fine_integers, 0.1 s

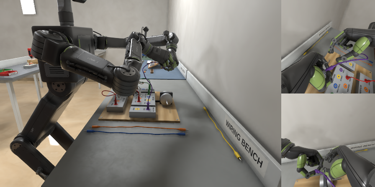R 503 89 250, 30 63 -72, 92 -40 4, 23, tips 15 28 125, 24 65 125, 7 66 125, -10 40 66, -22 39 59. L 497 138 206, -60 -29 -74, -68 67 29, 1, tips 18 -35 106, 19 -57 108, 6 -45 63, -10 -42 56, -22 -42 51. Base. Camera 429 -852 407, -6 94 -33, 100 7 0
50298,8948,24972,-21615,-14493,-9135,2255,1504,2808,12487,2390,6547,12545,656,6579,12533,-970,4003,6604,-2174,3925,5925,49661,13772,20628,10437,-21712,-48,136,1754,-3456,10575,1911,-5674,10765,644,-4510,6306,-1007,-4246,5614,-2189,-4171,5128,0,0,0

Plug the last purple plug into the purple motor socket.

48612,11208,23122,-21623,-14485,-9131,2227,1520,2818,12488,2389,6551,12539,654,6562,12527,-973,3995,6605,-2159,3926,5931,48173,12294,17832,11019,-20458,-97,0,1848,-3767,10458,1958,-5268,10558,646,-4480,6296,-1018,-4221,5610,-2133,-4133,5133,-6,-4,-3
